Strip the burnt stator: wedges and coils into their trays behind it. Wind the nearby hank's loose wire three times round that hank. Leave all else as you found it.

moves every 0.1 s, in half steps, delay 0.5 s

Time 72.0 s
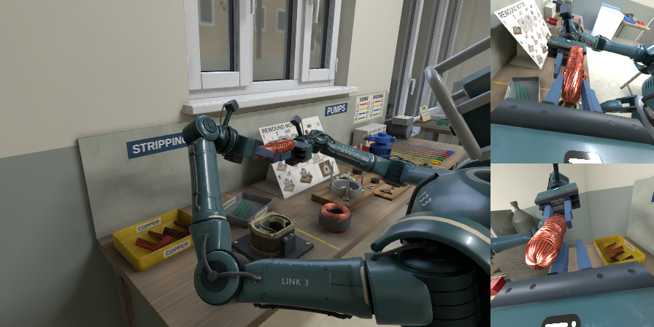C519 R515562447427505432432500573016e626586484 L513556439568539562567500426034e492584352

R565502565 L490510492
R581494573 L473522482500500500500
R586492576 L447542467498500500500
R584492575 L427560454498502500500
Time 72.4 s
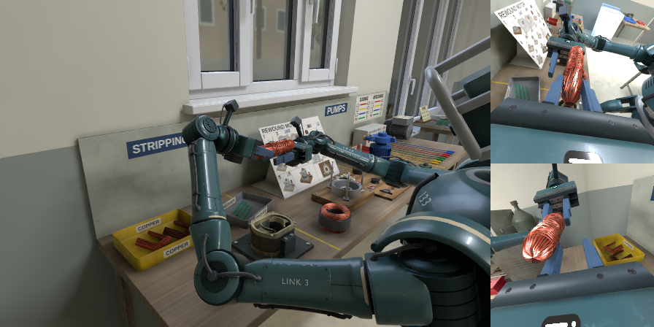C519 R516564449427505432432500573043e627587484 L513556439568539562567500426034e492584352

R565496559 L415572446498502500500
R544496539 L411576445499502502500
R521496518 L410578443499504502500
R508498506 L410582443499504502500
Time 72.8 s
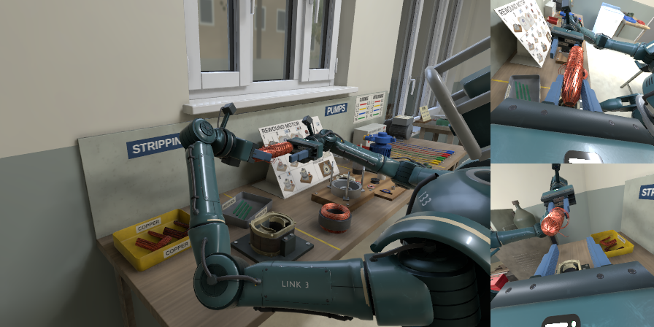C519 R529565462427505432432500573054e638589486 L510558437568540562567500426034e492586350

R500500500 L410598443499502502500
L413618445499502502500
L422638451499502502500
L437642461
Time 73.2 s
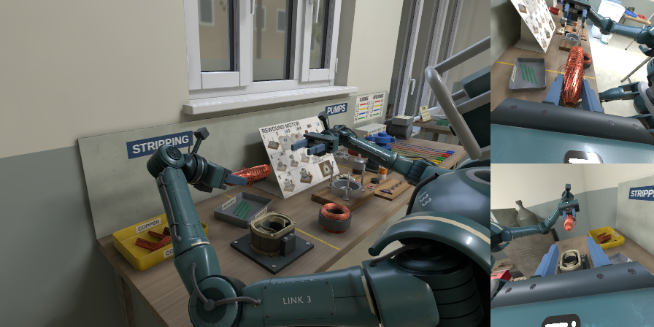C519 R543563475427505432432500573054e648588487 L493573426568542560566500425034e492590342

L461618476
L484584492
L496554499499500502500
L500536500
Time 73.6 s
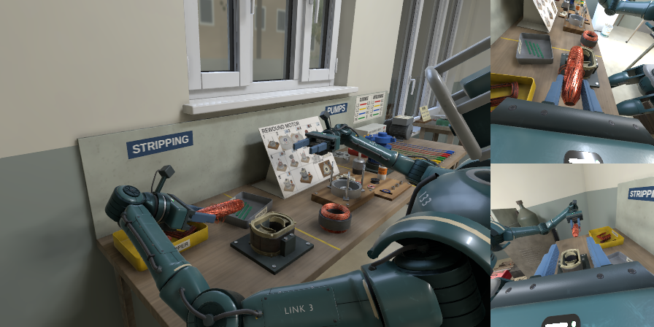C519 R544563476427505432432500573054e649588487 L474594414569544558564500423034e492592337

L500518500
L500510502500500500520
hold
hold
